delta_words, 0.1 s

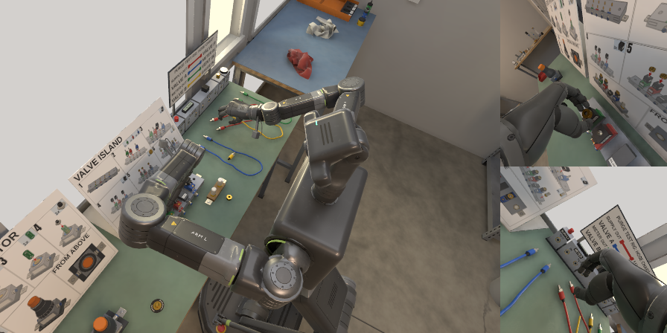R 64 959 953, -32 88 36, -90 -39 16, 28, tips 15 25 125, 24 68 125, 6 68 125, -10 40 66, -22 39 60. L -129 964 530, -1 100 1, 62 0 78, 22, tips 15 -28 124, 24 -65 125, 6 -66 125, -10 -40 66, -22 -39 59. Base. Camera 1065, 14 79 59, 99 -17 0

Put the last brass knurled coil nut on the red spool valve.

R right 0t500500499r500500499l500500500 L right 1 tipaway 0 close 4t500497500i500502500m500504500r500500500l500500500 B500500500
